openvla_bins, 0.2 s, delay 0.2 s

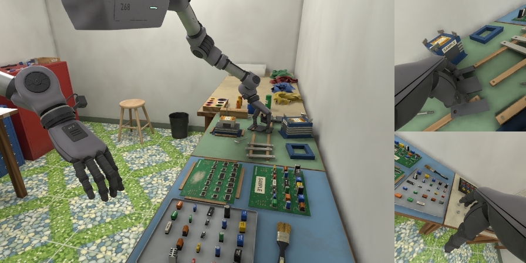R -217 106 561, 2 92 40, 86 19 -47, 96, tips 15 -12 123, 26 105 124, 5 106 125, -16 106 122, -40 102 103. L 330 -21 1338, -11 98 16, -92 -16 36, 19, tips 14 -23 124, 23 -71 125, 5 -43 68, -11 -40 61, -27 -38 55. Base. Camera 1316, -2 -92 -40

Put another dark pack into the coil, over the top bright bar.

128 128 128 128 128 128 255 128 128 128 128 128 128 128 128 128 128 128 128 128 128 128 128 128 128 128 128 128 11 128 128 128 128 128 128 128 128 128 128 128 128 128 128 128 128 128 128
